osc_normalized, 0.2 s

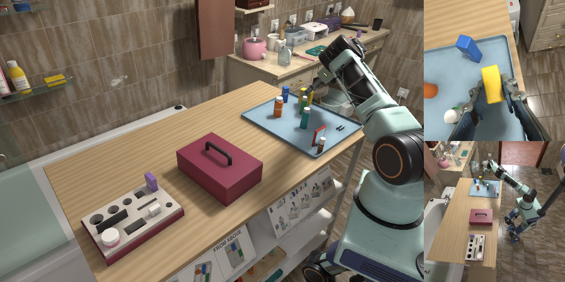R 407 -646 78, 54 -12 -84, -25 -97 -1, 27. Base. Camera 126 610 706, 44 -67 -60, -85 -53 -3

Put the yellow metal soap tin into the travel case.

[-0.004, 0.001, 0.247, 0.000, 0.000, 0.000, 0.73, 0.000, 0.000, 0.000]
